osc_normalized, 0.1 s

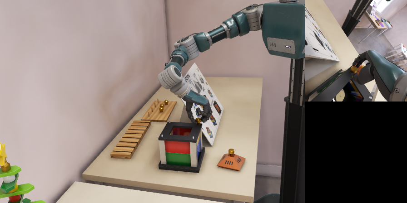R 498 -50 162, 0 2 -100, -92 38 0, 25, tips 15 27 124, 24 66 125, 6 67 125, -10 40 66, -22 39 59. Base. Camera 1222 891 714, -45 -81 -36, -85 51 -9

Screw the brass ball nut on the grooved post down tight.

[0.001, 0.002, -0.002, 0.004, 0.006, 0.299, 0.62, -0.002, 0.010, 0.000, 0.000, -0.013, 0.000, 0.000, -0.009, 0.000, 0.000, 0.000, 0.000, 0.000, 0.000, 0.000, 0.000, 0.000, 0.000]
